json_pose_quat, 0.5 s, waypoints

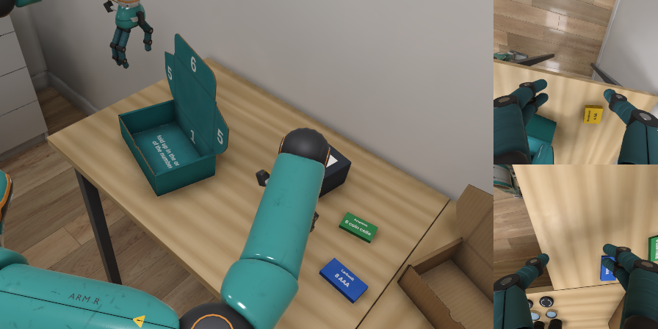R 536 -348 115, 0 0 -100, 100 7 0, 81, tips 0 -50 146, 12 48 147, -12 48 147. L 622 364 112, 0 0 -100, 94 33 0, 85, tips 0 52 146, 12 -51 147, -12 -51 147. Base. Camera 167 -621 768, 48 51 -71, 78 -62 8
{"right": {"position": [0.536, -0.348, 0.115], "rotation": [0.001, 0.682, 0.731, 0.003], "gripper": 0.081, "thumb": [0.000, -0.050, 0.146], "index": [0.012, 0.048, 0.147], "middle": [-0.012, 0.048, 0.147]}, "left": {"position": [0.622, 0.364, 0.112], "rotation": [0.002, 0.577, 0.816, -0.001], "gripper": 0.085, "thumb": [0.000, 0.052, 0.146], "index": [0.012, -0.051, 0.147], "middle": [-0.012, -0.051, 0.147]}, "base": [0.000, 0.000, 0.000]}

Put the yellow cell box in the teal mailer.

{"right": {"position": [0.537, -0.349, 0.114], "rotation": [0.000, 0.682, 0.732, 0.003], "thumb": [0.000, -0.049, 0.146], "index": [0.012, 0.049, 0.147], "middle": [-0.012, 0.049, 0.147]}, "left": {"position": [0.623, 0.363, 0.112], "gripper": 0.086}, "base": [0.052, -0.049, 0.000]}
